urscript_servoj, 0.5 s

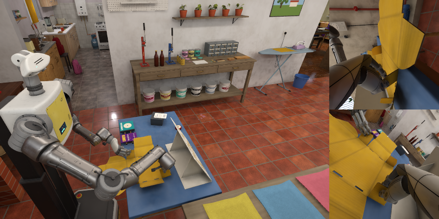R joints 54 34 -65 75 93 -51 -61, 671 -87 840, 12 0 -99, -10 99 -1, 0, tips 17 43 133, 23 56 135, 6 56 136, -12 57 132. L joints -18 26 -43 119 -10 -25 -52, 431 110 835, 84 8 -53, -9 100 1, 0, tips 18 -45 132, 23 -61 134, 3 -55 134, -12 -50 130. Torso joints 833. Base. Camera 570 -867 1821, 11 83 -54, 99 -13 0
servoj([0.9442, 0.5898, -1.1410, 1.3124, 1.6156, -0.8919, -1.0672]) # right
rq_move(255) # right
set_thumb([0.017, 0.043, 0.133]) # right
set_index([0.023, 0.056, 0.135]) # right
set_middle([0.006, 0.056, 0.136]) # right
set_ring([-0.012, 0.057, 0.132]) # right
servoj([-0.3081, 0.4461, -0.7556, 2.0797, -0.1663, -0.4352, -0.9114]) # left
rq_move(255) # left
set_thumb([0.018, -0.045, 0.132]) # left
set_index([0.023, -0.061, 0.134]) # left
set_middle([0.003, -0.055, 0.134]) # left
set_ring([-0.012, -0.050, 0.130]) # left
set_torso([0.833])
set_base([0.000, 0.000, 0.0000])

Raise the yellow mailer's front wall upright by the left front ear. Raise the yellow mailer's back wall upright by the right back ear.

servoj([0.7351, 0.7239, -1.1676, 1.6822, 1.0028, -0.5617, -0.8023]) # right
set_thumb([0.018, 0.073, 0.118]) # right
set_index([0.021, 0.039, 0.127]) # right
set_middle([0.006, 0.048, 0.131]) # right
set_ring([-0.011, 0.046, 0.127]) # right
servoj([-0.3085, 0.4415, -0.7533, 2.0781, -0.1675, -0.4360, -0.9100]) # left
set_thumb([0.023, -0.071, 0.119]) # left
set_index([0.021, -0.061, 0.133]) # left
set_middle([0.005, -0.043, 0.127]) # left
set_ring([-0.012, -0.047, 0.128]) # left
set_base([0.000, 0.000, -0.0002])
